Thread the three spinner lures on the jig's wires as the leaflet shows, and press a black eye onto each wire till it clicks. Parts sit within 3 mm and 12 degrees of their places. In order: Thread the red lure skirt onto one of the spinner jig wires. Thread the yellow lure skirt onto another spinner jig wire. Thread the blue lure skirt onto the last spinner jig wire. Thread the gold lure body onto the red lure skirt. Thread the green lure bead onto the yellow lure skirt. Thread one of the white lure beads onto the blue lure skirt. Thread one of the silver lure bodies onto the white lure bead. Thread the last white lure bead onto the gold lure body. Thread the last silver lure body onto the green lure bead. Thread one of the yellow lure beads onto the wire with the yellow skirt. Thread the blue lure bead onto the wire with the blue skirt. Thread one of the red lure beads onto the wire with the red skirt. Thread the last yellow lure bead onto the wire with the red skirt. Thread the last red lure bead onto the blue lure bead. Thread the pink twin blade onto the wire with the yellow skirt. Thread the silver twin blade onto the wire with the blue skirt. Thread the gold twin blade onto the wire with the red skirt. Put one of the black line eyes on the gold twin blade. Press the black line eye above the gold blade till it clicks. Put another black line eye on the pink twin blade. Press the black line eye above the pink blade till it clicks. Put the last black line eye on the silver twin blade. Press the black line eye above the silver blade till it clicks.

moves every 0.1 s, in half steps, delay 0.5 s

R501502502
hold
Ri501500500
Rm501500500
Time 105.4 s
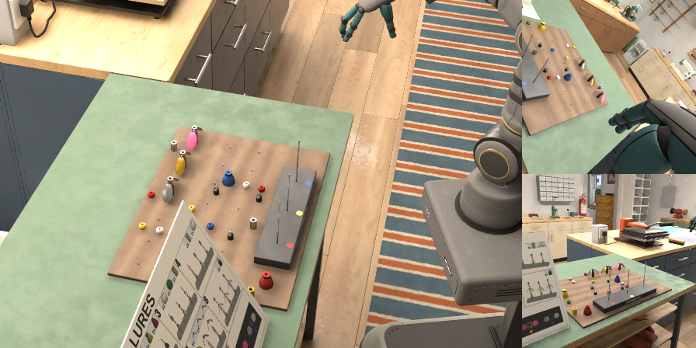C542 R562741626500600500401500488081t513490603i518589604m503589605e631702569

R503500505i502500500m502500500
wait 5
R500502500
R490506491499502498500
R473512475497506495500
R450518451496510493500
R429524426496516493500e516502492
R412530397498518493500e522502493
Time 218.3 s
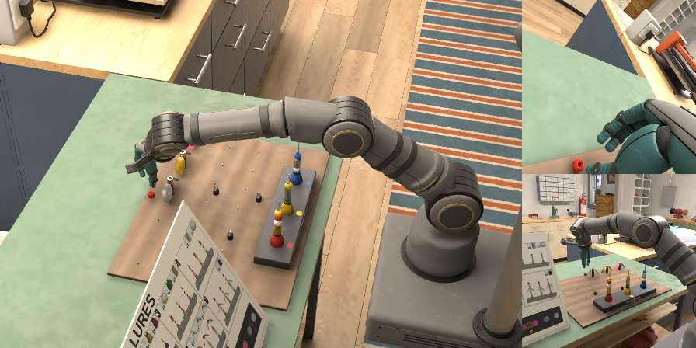C542 R451790568500600500455500589023t512521605i520557606m505557606e543734543

R500518502t500508499i500494499
Rt500508499i500493499m500494499
Rt500507500i500494500m500494500
Rt500500499m500498500
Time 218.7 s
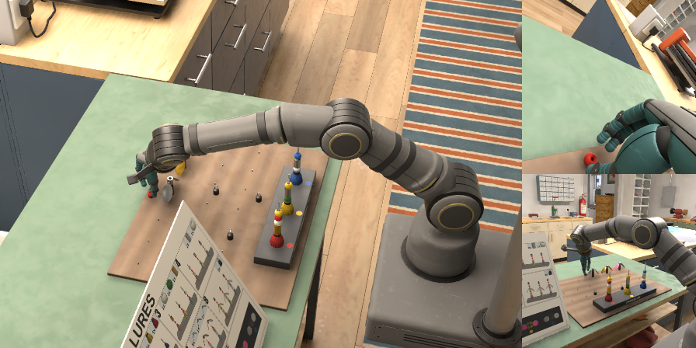C542 R451798568500600500455501589022t512522605i520557606m505557606e542736542

R502500500t501503499i499500500m500498499
Rt501508497i499499499m500497498
Rt501509497i499499498m500497498
Rt501510497i500497498m500496498
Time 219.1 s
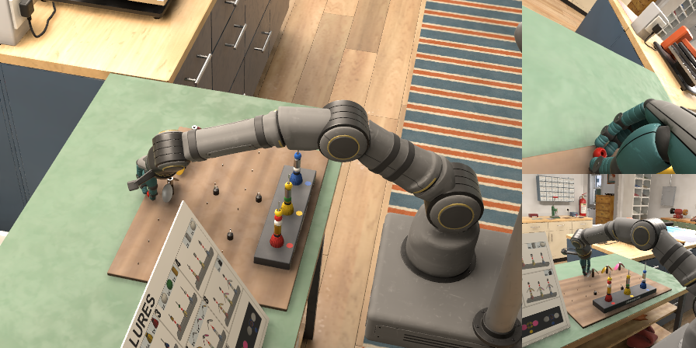C542 R451800568500600500455501589008t512530605i520550605m505551606e542736542

R500492502t500508497i499496498
R500474502m500495498
R508446502t500507498i499496499
R524414504
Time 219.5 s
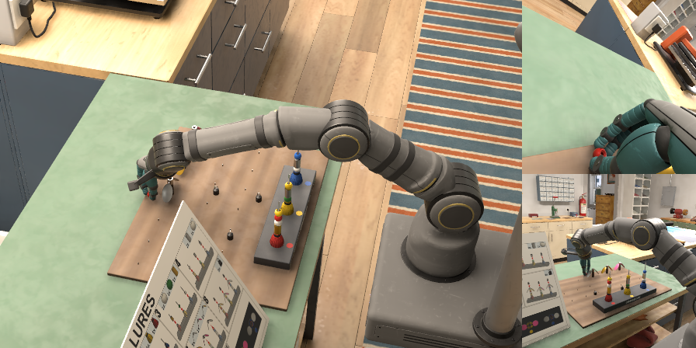C542 R451800568500600500455501589007t513530605i520550605m505550606e542736542

R554404507
R588414511
R616432513
R634444516
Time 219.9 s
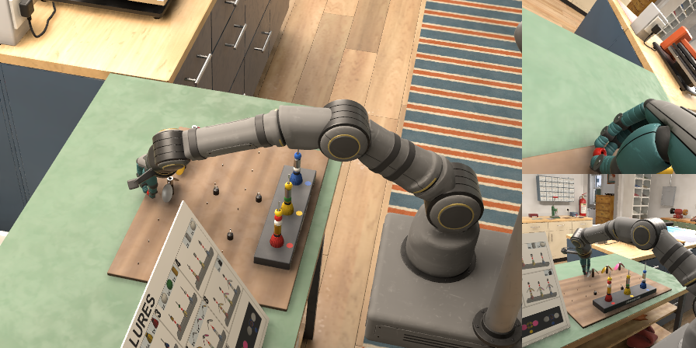C542 R451797568500600500455500589007t513531604i520550605m506550605e543735542

R640450515
R642454516
R642456516
R642456516
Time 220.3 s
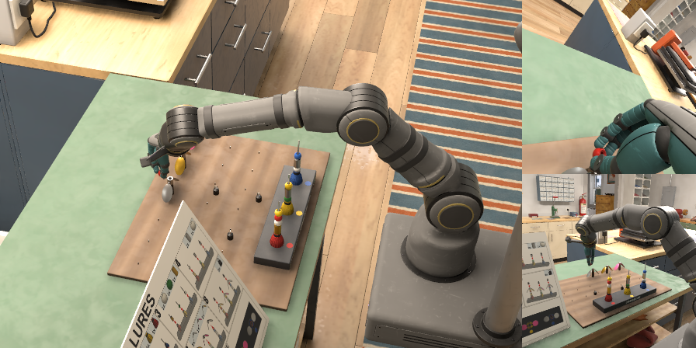C542 R462783569500600500455500589007t513530604i520549605m506550605e554723542

R640456515
R640456515
R640456515
R638456515
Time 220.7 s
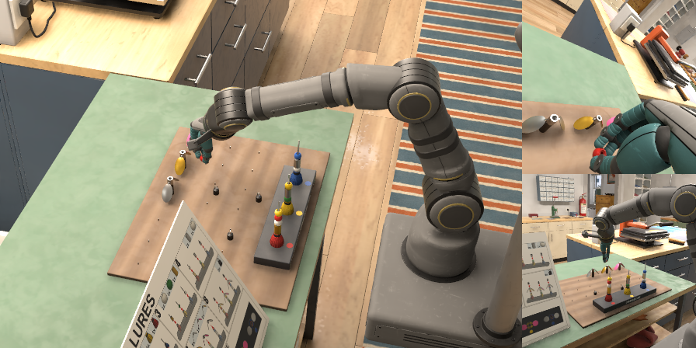C542 R484776572499600500455500589007t513530604i520549605m506550605e575711542

R624460513
R598468511
R566480508
R535490506
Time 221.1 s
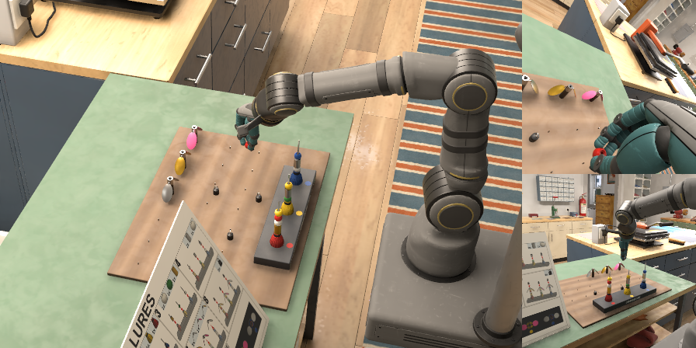C542 R506769574499600500455500589007t513530604i520549605m506550605e597707541

hold
R503498503
hold
hold
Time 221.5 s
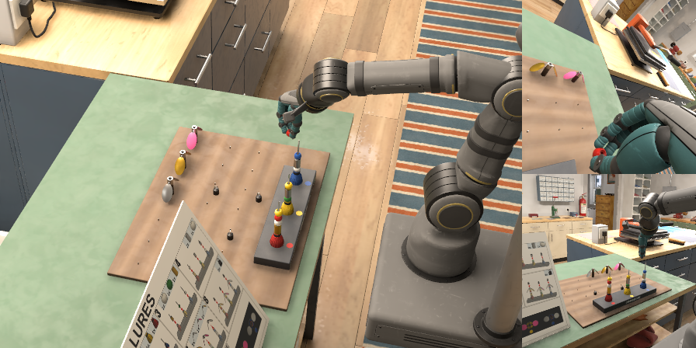C542 R523763576499600500455500589007t513530604i520549605m506550605e615710540

R498510500
R499520498
R499526498
R500528498
R500534500
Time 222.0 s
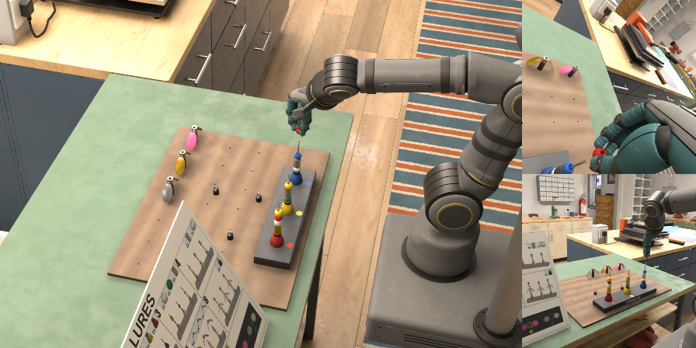C542 R525763576500600500455500589007t513530604i520549605m506550605e617711540

R500540502
R500544502
R500542502t500506498i500498499m499497499
R498532501t500502500i500499500m500499500
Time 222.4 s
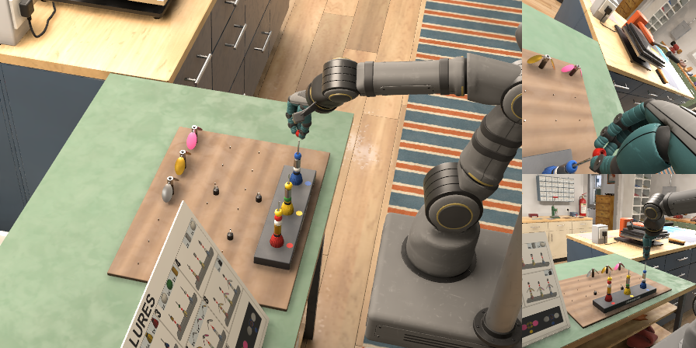C542 R525765576500600500455500589007t513530604i520549605m506550605e616711540

R498522501t500499500i500501500m500501500
R498512501t500498500i500501500m501501500
Rt500498500i500502500m500502500
Rt500498500i500503500m500503500
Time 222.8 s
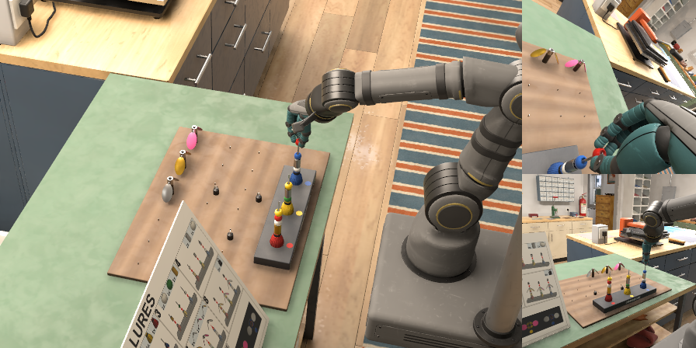C542 R526771576500600500455500589007t513530604i520549605m506550605e615710539

Rt500494500i500506500m500506500
Rt500494500i500506500
hold
hold
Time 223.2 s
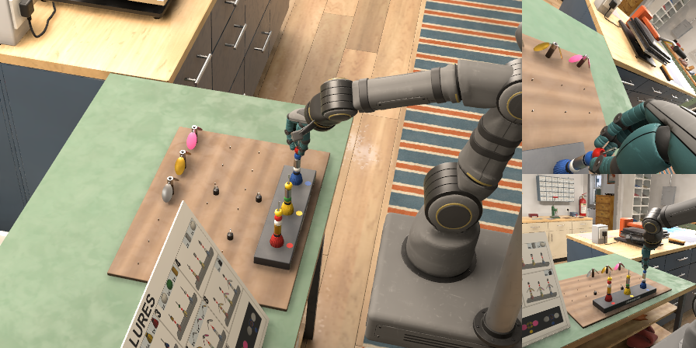C542 R525775576500600500455500589010t512528605i520550605m506551606e614710539

R500482500500498500500
R497462503500494500500
R483434512500482500500
R461418528500470500500
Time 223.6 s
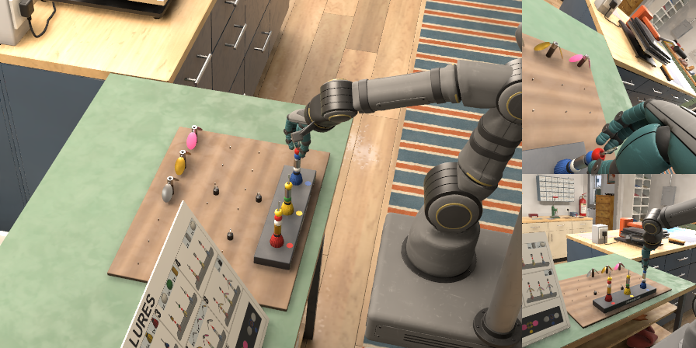C542 R525775576500600500455500589020t512523605i520556605m506557606e614710539

R429436547500458500500
R404466565500454500500
R387502578500452500500
R380524582500452502500
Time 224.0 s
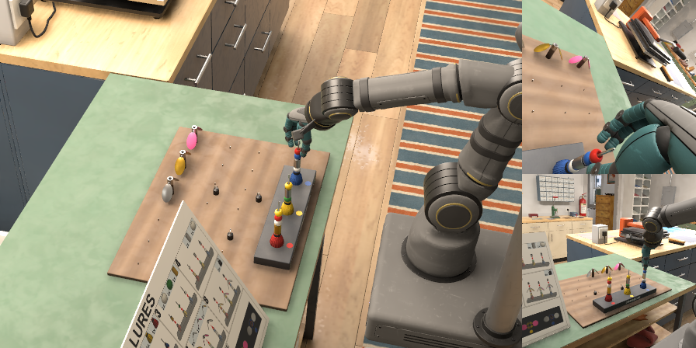C542 R525772576500600500453500588023t512522605i520557605m506557606e616710539

R380540582501450502500
R382548583503450503500
R383554585503450503500
R383558585503452505500
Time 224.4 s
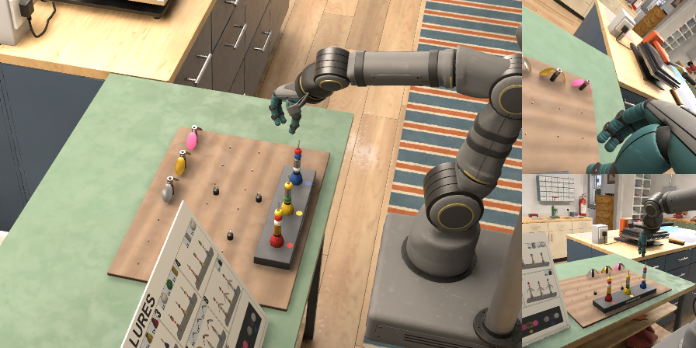C542 R515763582501600499436501576023t512522605i520557605m506557606e606708543

R383560583501452504500
R389558578501454504500
R408550564499460504500
R431540549499470504500
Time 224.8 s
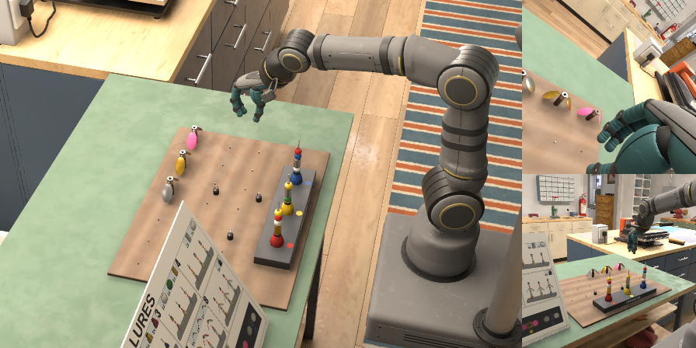C542 R496769595502600499417502556023t512522605i520557605m506557606e583709545

R458524529499482504500
R480514516
R492504506500496502500
hold
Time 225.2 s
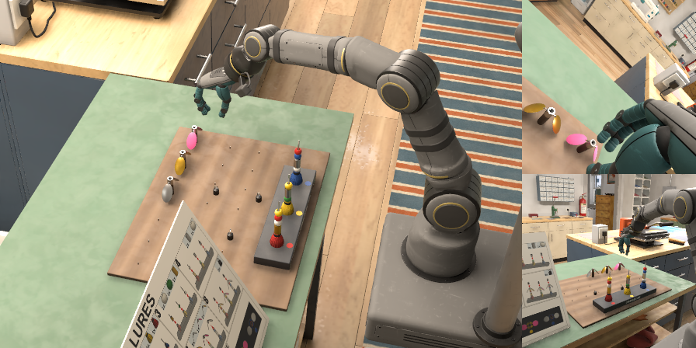C542 R478777607501600501406501533023t512522605i520557605m506557606e562719555

hold
hold
R500512500
R502524500
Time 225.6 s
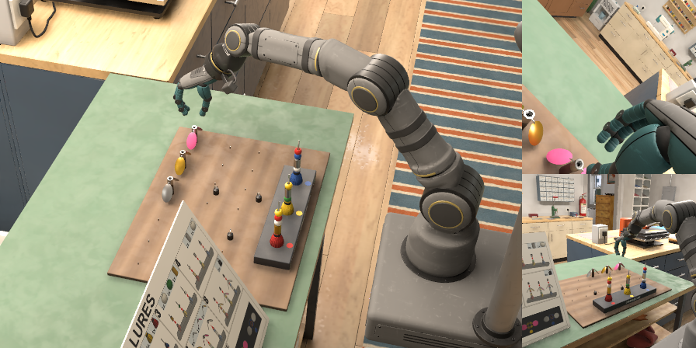C542 R471781612500600500403500523023t512522605i520557605m506557606e557724560

R502540500
R502550500
R500550500
R500544502t500504500i500498501m500496500
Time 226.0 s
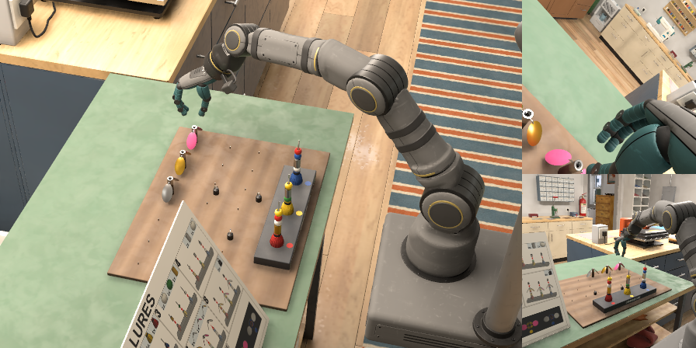C542 R471782612500600500403500523023t512522605i520557605m506557606e557724560

R500530500t500506500i500496501m500494500
R500518500t500506500i500495500
Rt500506500i500493500m500494500
Rt500505500i500493500m500494500
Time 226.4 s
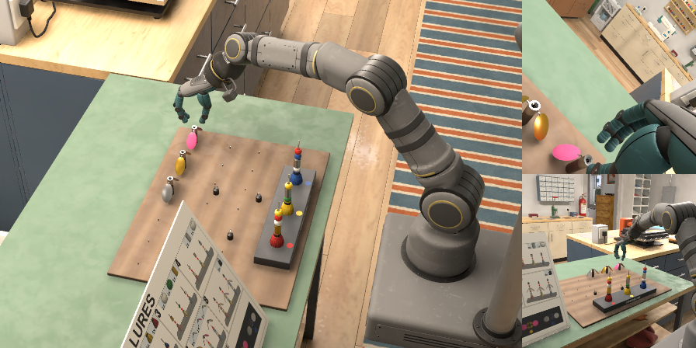C542 R471788612500600500403500523023t512522605i520557605m506557606e557725561

Rt500505500i500494500m500494500
Rt500500499i500493499m499493499
Rt501504499i499496499m499497499
Rt501509497i499496498m499497497
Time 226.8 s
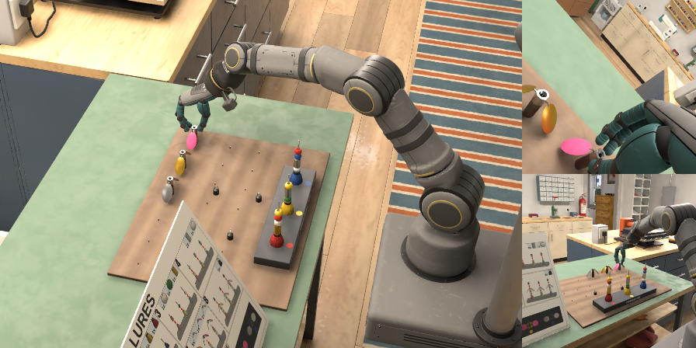C542 R471792612500600500403500523012t512528605i520552606m506551606e556725561

Ri499498499m500498498
Rm500498499
R500500500t501506498m500499499
hold
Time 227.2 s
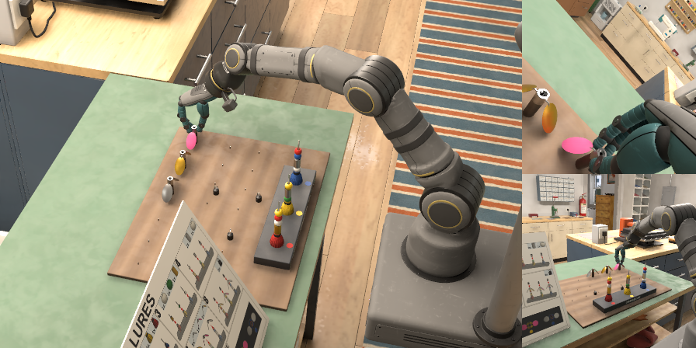C542 R471792612500600500403500523006t512527605i521546606m505546606e556726562

Rm500498499
hold
hold
R500484500
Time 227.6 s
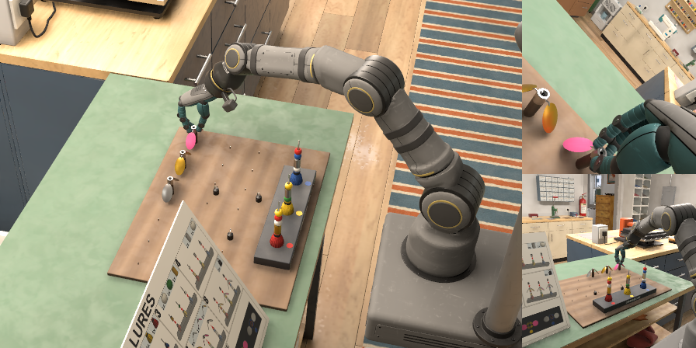C542 R471793612500600500403500523005t512530605i521548606m505547606e556726562

R503464497
R514432485
R529412466
R551412440
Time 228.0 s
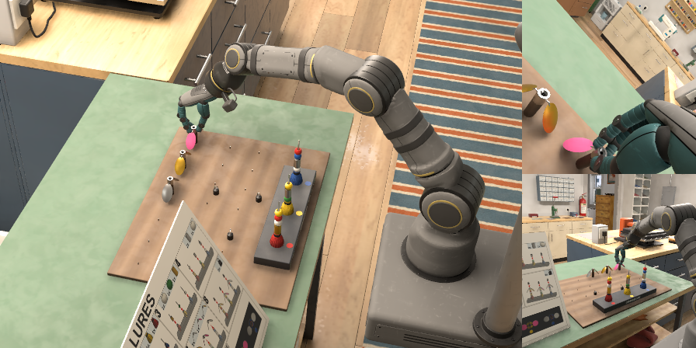C542 R471793612500600500403500523005t512530604i521548606m505548605e556725561

R569422420
R580434406t500505499i499495498
R586442399t500506498
R588448398m500497499
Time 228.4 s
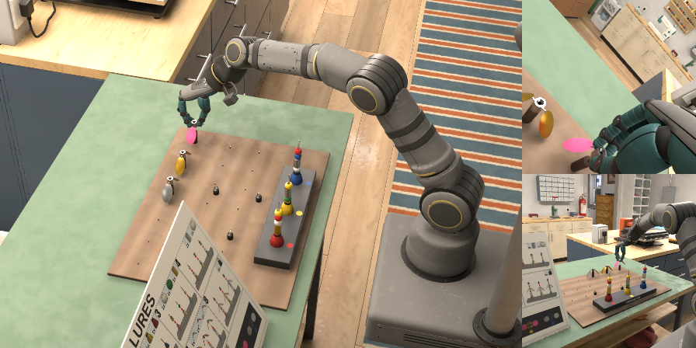C542 R472785610500600500403500523005t512530604i521548606m505548605e559722559

R589454394499500498500t501507498
R592464392
R592472390
R592482390
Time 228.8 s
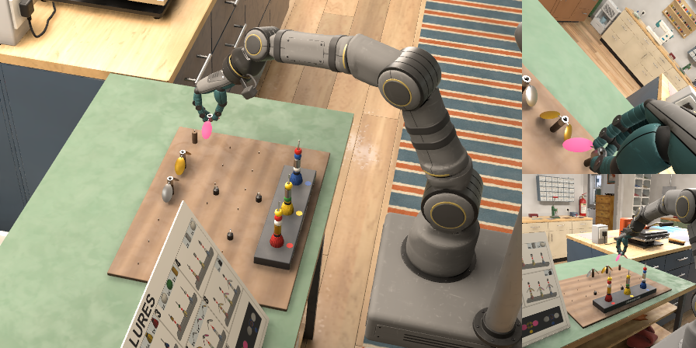C542 R484773597499600500403499523005t512530605i521547606m505547605e574712550

R592490390
R592496390
R589500394
R574502413
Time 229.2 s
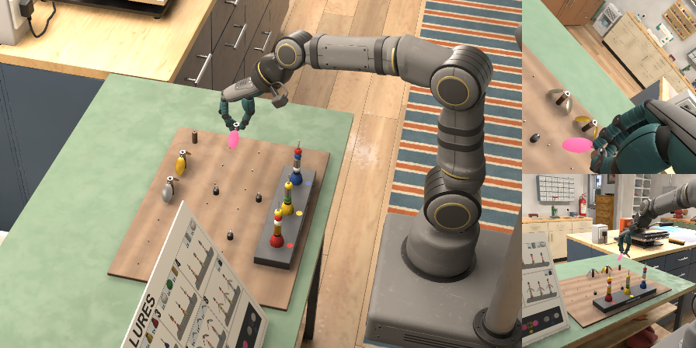C542 R498766580499600500403499523005t512530604i521547605m506547605e594708544

R555502435
R534502463
hold
Rt501505499m500498499
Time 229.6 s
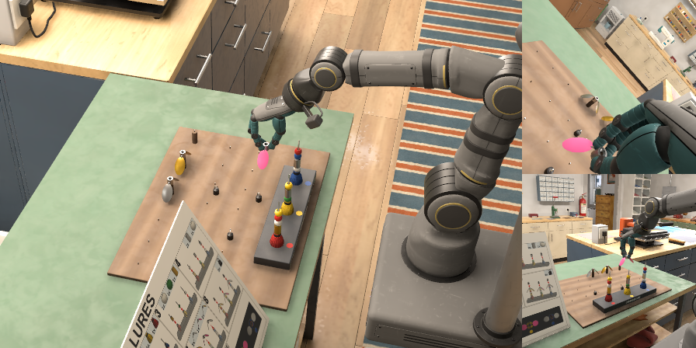C542 R513765562499600500403499523005t512530604i521547605m506547605e614710539

hold
hold
Ri499497499
hold
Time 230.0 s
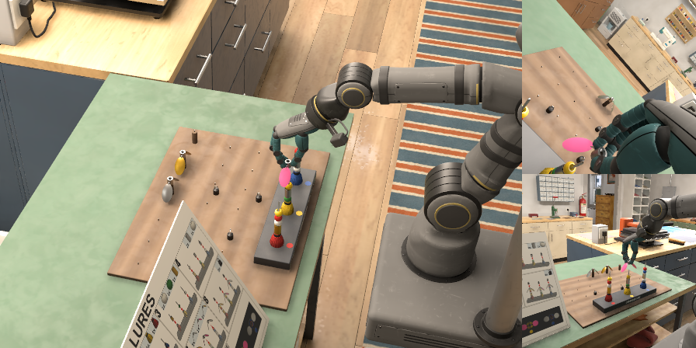C542 R520765554500600500403499523005t512530604i521547605m506547605e623713536

R498500501
R496498501
hold
hold
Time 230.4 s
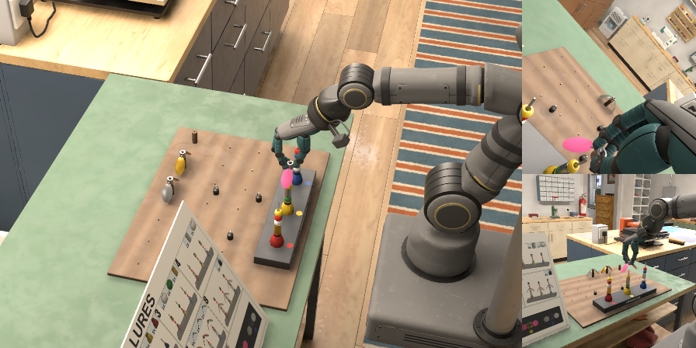C542 R520765554500600500403500523005t512529605i521547605m506547605e623713536

hold
R500510502
R499520504500498500500
R501526504500496500500
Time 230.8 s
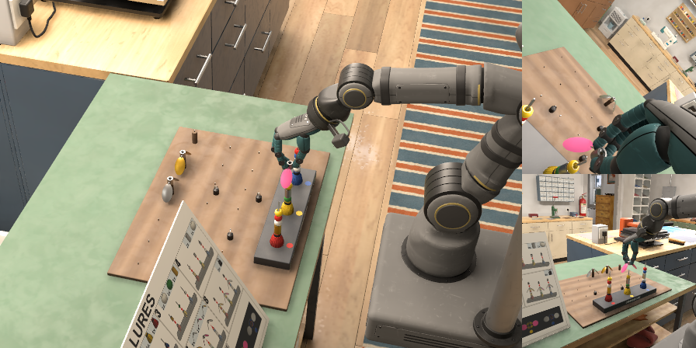C542 R520765554500600500403500523005t512529605i521547605m506547605e623713536

R499526504
R500526502500496500500
R500528502500496500500
R498528501
R500530502t501505499i499497499m500499500
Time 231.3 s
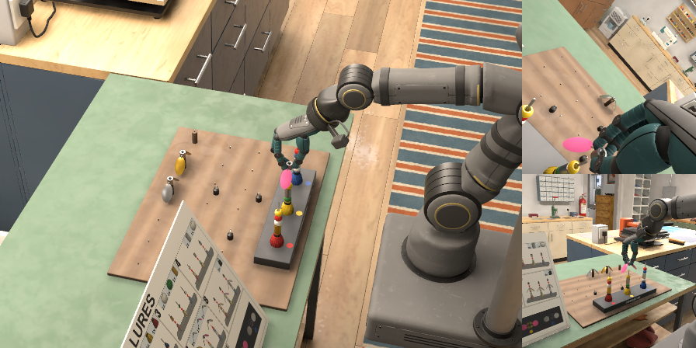C542 R520767554500600500403500522005t512529605i521547605m506547605e623713537

R498524501t500502500i500499500
R500518502t500499500i500501500m500501500
Rt500499500i500501500m500501500
Rt500498500i500502500m500502500
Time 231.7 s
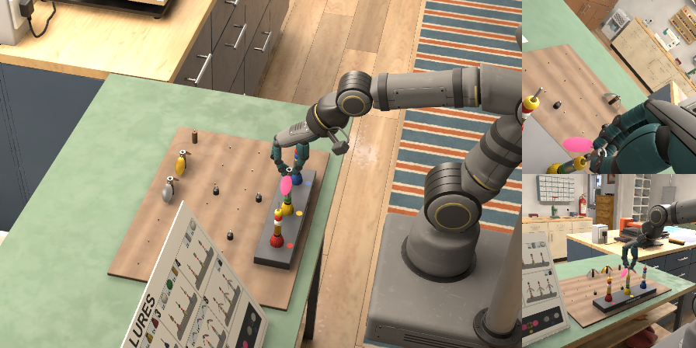C542 R520771554500600500402500520005t512529605i521547605m506547605e622713537

Rt500497500i500503500m500503500
Rt500495500i500506500m500506500
Rt501494500i500508500m500508500
Ri499506500
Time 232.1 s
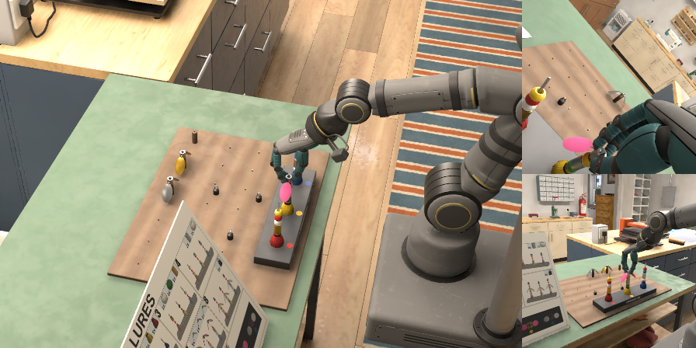C542 R520775554500600500402500520007t512528605i521548606m506548606e622713538

hold
hold
hold
R498486500
